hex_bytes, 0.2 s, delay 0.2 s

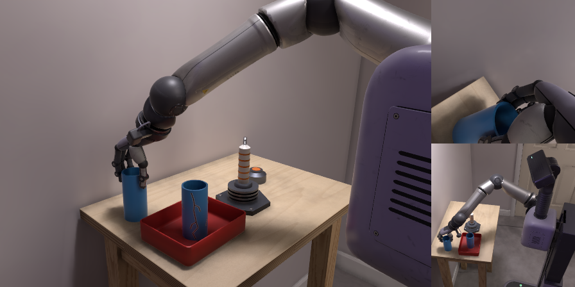R -162 295 666, 0 100 0, -81 0 59, 42, tips 12 11 105, 18 65 105, 4 67 105, -11 62 102. Base. Camera 380, 0 31 95, 100 -1 0

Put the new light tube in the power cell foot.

75577C5AA7FE80481DAB0800800800800800800800800800800800800800800800
